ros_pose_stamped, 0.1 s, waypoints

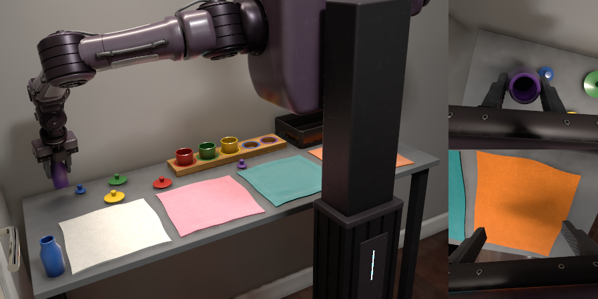R 259 -340 154, 0 5 -100, 22 -97 -5, 110. L 499 564 99, 38 6 -93, 14 -99 0, 45. Base. Camera -757 625 646, 83 -39 -41, -45 -89 -7
right_pose: {position: {x: 0.2593, y: -0.3405, z: 0.1544}, orientation: {x: -0.993, y: -0.111, z: -0.005, w: 0.024}}
right_gripper: {position: 0.1100}
left_pose: {position: {x: 0.4992, y: 0.5645, z: 0.0992}, orientation: {x: -0.979, y: -0.067, z: -0.193, w: 0.016}}
left_gripper: {position: 0.0447}
base: {forward: 0.0000, left: 0.0000, turn_left: 0.000}

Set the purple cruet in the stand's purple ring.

right_pose: {position: {x: 0.2596, y: -0.3410, z: 0.1542}, orientation: {x: -0.993, y: -0.115, z: -0.008, w: 0.028}}
left_pose: {position: {x: 0.4811, y: 0.5288, z: 0.1092}, orientation: {x: -0.978, y: -0.086, z: -0.190, w: 0.016}}
left_gripper: {position: 0.0407}
base: {forward: -0.0003, left: 0.0001, turn_left: 0.000}
